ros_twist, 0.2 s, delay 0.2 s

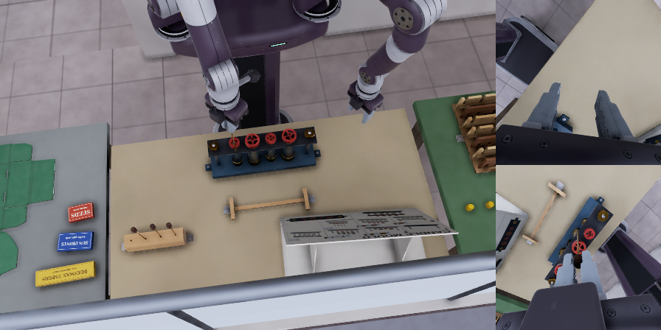R 351 -84 1148, 0 0 -100, -71 -70 1, 13. L 248 315 930, 0 0 -100, 86 51 0, 50. Base. Camera 921 -52 2162, -41 0 -91, 12 99 -5

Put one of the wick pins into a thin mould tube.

right_twist: {linear: {x: -0.085, y: 0.002, z: 0.001}, angular: {x: -0.03, y: -0.02, z: 0.00}}
right_gripper: {position: 0.000}
left_twist: {linear: {x: 0.000, y: 0.000, z: 0.000}, angular: {x: 0.00, y: 0.00, z: 0.00}}
left_gripper: {position: 0.050}
cmd_vel: {linear: {x: 0.000, y: 0.000}, angular: {z: 0.00}}
